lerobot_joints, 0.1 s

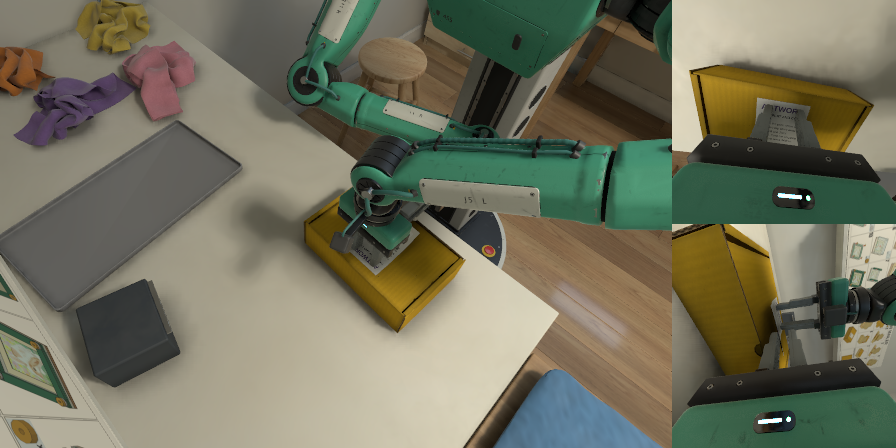R joints 41 1 -103 105 -44 -109 0, 432 118 99, 99 0 -11, 11 -1 99, 14. L joints 98 29 -121 105 89 -62 74, 537 116 88, 1 0 -100, -1 -100 0, 34. Torso joints 668. Base. Camera 849 317 710, -42 -37 -83, -71 70 5
{"right_j1.pos": 41.2, "right_j2.pos": 1.0, "right_j3.pos": -102.8, "right_j4.pos": 105.0, "right_j5.pos": -44.3, "right_j6.pos": -109.0, "right_j7.pos": 0.5, "right_grip.pos": 13, "left_j1.pos": 98.1, "left_j2.pos": 28.5, "left_j3.pos": -120.7, "left_j4.pos": 105.3, "left_j5.pos": 89.4, "left_j6.pos": -62.3, "left_j7.pos": 74.5, "left_grip.pos": 31, "t1.pos": 668.3, "forward.pos": 0.0, "left.pos": 0.0, "turn_left.pos": 0.0}

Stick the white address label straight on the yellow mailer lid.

{"right_j1.pos": 34.2, "right_j2.pos": 1.1, "right_j3.pos": -99.3, "right_j4.pos": 107.8, "right_j5.pos": -48.0, "right_j6.pos": -108.2, "right_j7.pos": -5.1, "right_grip.pos": 13, "left_j1.pos": 97.7, "left_j2.pos": 28.3, "left_j3.pos": -120.9, "left_j4.pos": 104.9, "left_j5.pos": 89.3, "left_j6.pos": -62.1, "left_j7.pos": 74.2, "left_grip.pos": 31, "t1.pos": 668.5, "forward.pos": 0.0, "left.pos": 0.0, "turn_left.pos": 0.0}
